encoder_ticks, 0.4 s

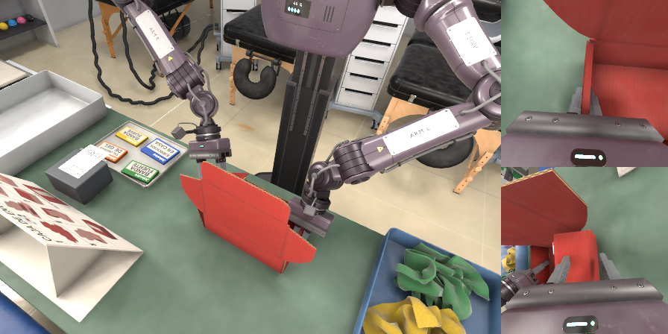R joints 59 56 -101 114 -14 -32 132, 467 -97 880, 52 38 -76, -12 -85 -51, 56. L joints 62 44 -105 97 -28 -40 115, 501 151 802, 48 -7 -88, -14 -99 0, 9. Torso joints 809. Base. Camera 927 169 1508, -65 -24 -72, -40 91 6
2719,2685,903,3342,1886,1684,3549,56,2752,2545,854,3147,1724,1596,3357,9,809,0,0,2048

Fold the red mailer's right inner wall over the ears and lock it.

2692,2576,904,3286,1874,1568,3542,47,2747,2546,842,3146,1760,1587,3341,0,809,0,0,2048
